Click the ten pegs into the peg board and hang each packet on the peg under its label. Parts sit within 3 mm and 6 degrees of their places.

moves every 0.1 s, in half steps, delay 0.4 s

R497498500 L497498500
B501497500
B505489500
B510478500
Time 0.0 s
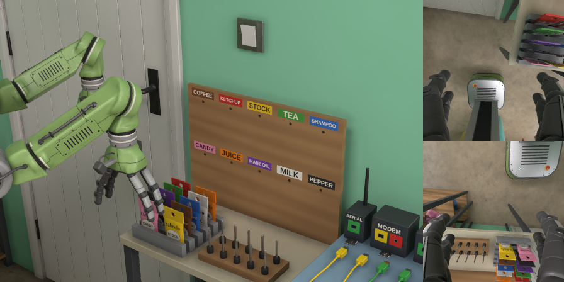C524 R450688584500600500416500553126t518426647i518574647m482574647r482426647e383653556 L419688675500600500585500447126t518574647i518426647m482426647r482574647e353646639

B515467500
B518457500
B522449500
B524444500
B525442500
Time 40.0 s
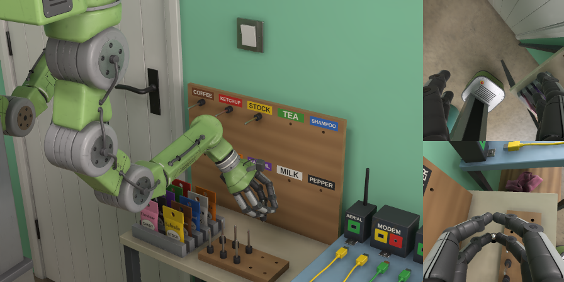C524 R530713624558582500451535420000t518493646i518506645m482509646r482491646e452664559 L402688701500600500599500511126t518574647i518426647m482426647r482574647e374653634

R504444520558538504500
R504444520557538503500
R502446521557538503500i500497499
R502444521558538504500
R502444521558538504500
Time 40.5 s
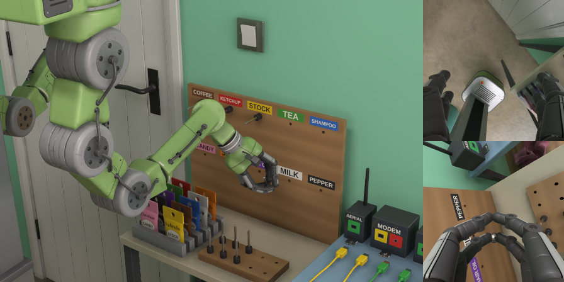C524 R531698630559578522429563467000t518493646i518506645m482509646r482491646e450665555 L401688701500600500599500511126t518574647i518426647m482426647r482574647e374653634

R504444522558538504500
R507444528557538503500
R513450533551534503500
R520464540536524502500
R526480540517512502500
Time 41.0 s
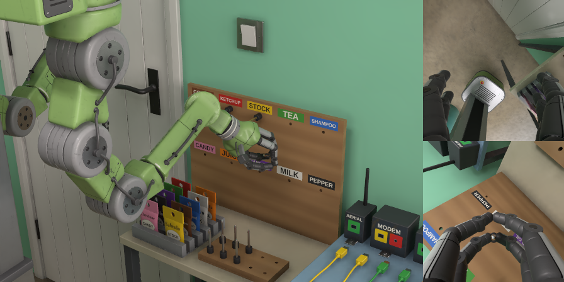C524 R533684637567565537426562525000t518493646i518506646m482509646r482491646e448666553 L402688701500600500599500511126t518574647i518426647m482426647r482574647e374653634

R518492525506504500500
R507498507
hold
R498496496
hold
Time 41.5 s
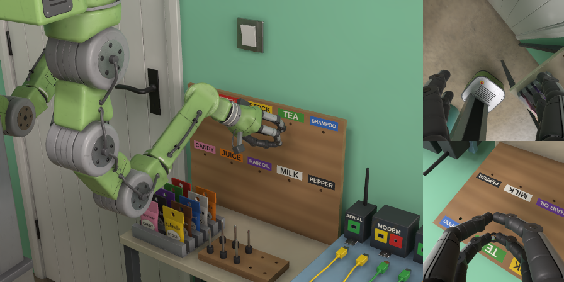C524 R538676646573556540432550553000t518493646i518506646m482509646r482491646e452666560 L402688701500600500599500511126t518574647i518426647m482426647r482574647e374653634

hold
hold
R503500506
R508500510
R509500511
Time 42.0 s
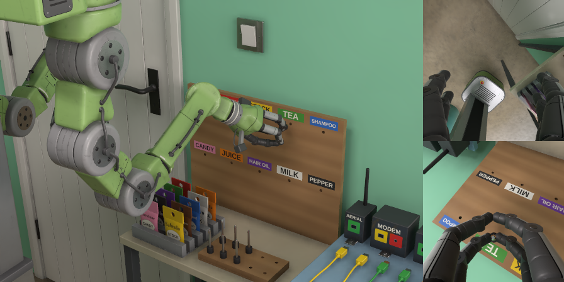C524 R538676646573556540432550553000t518493646i518506646m482509646r482491646e452666559 L401688701500600500599500511126t518574647i518426647m482426647r482574647e374653634

R506500508
R506498508
R508496510
R509498511
R511498512
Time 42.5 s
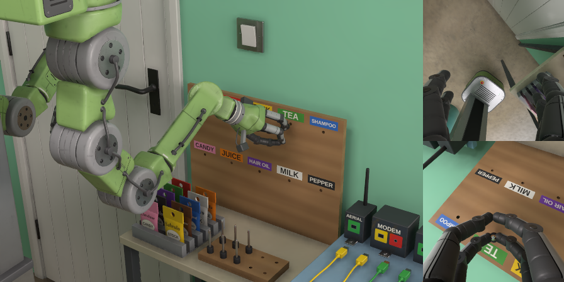C524 R539676648573556540432550553000t518493646i518506646m482509646r482491646e453666561 L402688701500600500599500511126t518574647i518426647m482426647r482574647e374653634

R514498515r500505499
R515496519
R518496525
R520494529
R520492529
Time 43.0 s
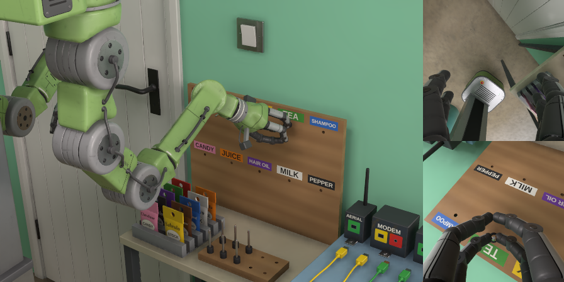C524 R541676650573556540432550553000t518493646i518506646m482509646r482491646e455665564 L401688701500600500599500511126t518574647i518426647m482426647r482574647e374653634

hold
R514494518
R508496510
R501498501
R496498496
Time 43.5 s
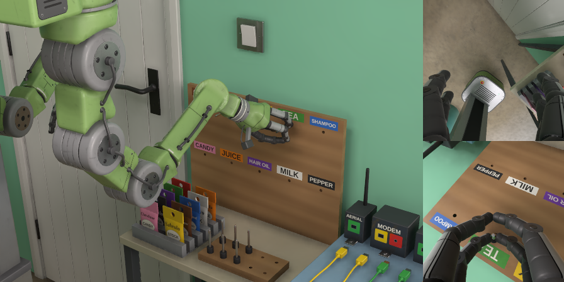C524 R542676651572556540432550553000t518493646i518506646m482510645r482491645e457664566 L401687699500600500599499511126t518574647i518426647m482426647r482574647e374653634

R496498496
hold
hold
hold
hold
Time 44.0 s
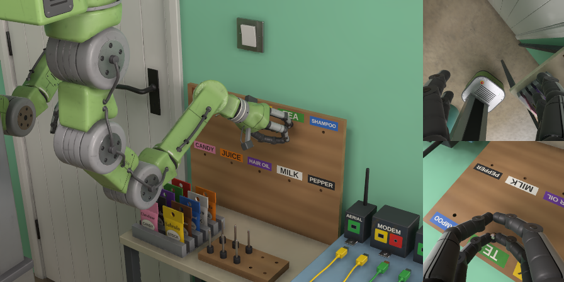C524 R542676651573555540432550553000t518493646i518506646m482509646r482490646e455665565 L402688701500600500599500511126t518574647i518426647m482426647r482574647e374653635

hold
R497498497
hold
hold
hold
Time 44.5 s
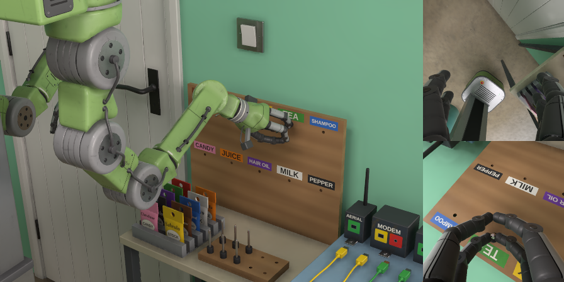C524 R542676651573556540432550553000t518493646i518506646m482509646r482490647e455665564 L402688701500600500599500511126t518574647i518426647m482426647r482574647e374653634

R483498480t500501499i500498499m500496498r500504498
R468500461t500497500i500503500m500500499r500500499
R451504437496496499500t500493500i500507501m500505500r500496499
R444510425489490498500t500492501i500509501m500507501r500495500
R451524437470478497500r500496500
R468538458456468495500
R479548473446462494500
